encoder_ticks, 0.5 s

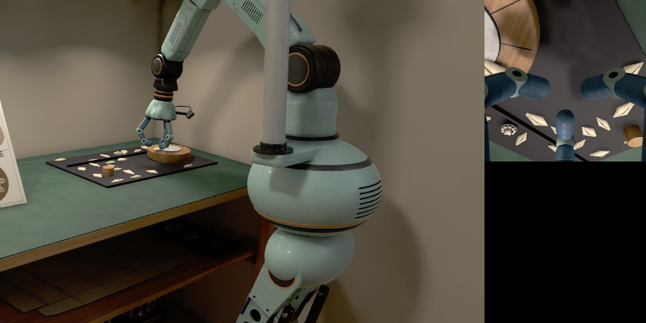R joints 2 45 99 9 31 -120, 516 2 68, 2 8 -100, -35 94 7, 30, tips 0 -23 133, 20 12 133, -20 12 133. Torso joints 314. Base. Camera -804 1252 518, 60 -76 -25, -77 -63 9
2070,2562,3175,2153,2395,682,30,0,-23,133,20,12,133,-20,12,133,314,0,0,2048

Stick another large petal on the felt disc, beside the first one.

1956,2533,3294,2040,2296,981,30,0,-23,133,20,12,133,-20,12,133,314,0,0,2048
